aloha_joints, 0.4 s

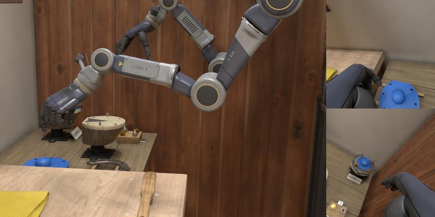R joints 16 39 -16 99 11 -97 7, 563 -216 297, 4 4 -100, 100 -2 4, 96, tips 15 -12 123, 21 106 124, 4 106 125, -13 107 122, -28 104 102. L joints -7 38 5 61 -22 -61 58, 684 201 143, 25 -23 -94, -70 -72 -2, 36, tips 15 -11 125, 15 -80 126, 6 -44 73, -10 -40 65, -21 -39 59. Torso joints 716. Base. Camera 142 1397 501, 18 -96 -23, -98 -19 2
[-0.123, 0.659, 0.093, 1.070, -0.379, -1.057, 1.015, 0.37, 0.015, -0.011, 0.125, 0.015, -0.080, 0.126, 0.006, -0.044, 0.073, -0.010, -0.040, 0.065, -0.021, -0.039, 0.059, 0.283, 0.680, -0.278, 1.729, 0.192, -1.690, 0.125, 1.00, 0.015, -0.012, 0.123, 0.021, 0.106, 0.124, 0.004, 0.106, 0.125, -0.013, 0.107, 0.122, -0.028, 0.104, 0.102, 0.716, 0.000, 0.000, 0.000]

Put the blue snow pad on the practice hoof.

[-0.099, 0.719, 0.126, 0.702, -0.438, -0.648, 1.270, 0.43, 0.015, -0.008, 0.125, 0.015, -0.085, 0.126, 0.006, -0.044, 0.074, -0.010, -0.040, 0.066, -0.021, -0.039, 0.059, 0.283, 0.679, -0.278, 1.731, 0.193, -1.692, 0.125, 1.00, 0.015, -0.012, 0.123, 0.021, 0.106, 0.124, 0.004, 0.106, 0.125, -0.013, 0.107, 0.122, -0.028, 0.104, 0.102, 0.716, 0.000, 0.000, 0.000]
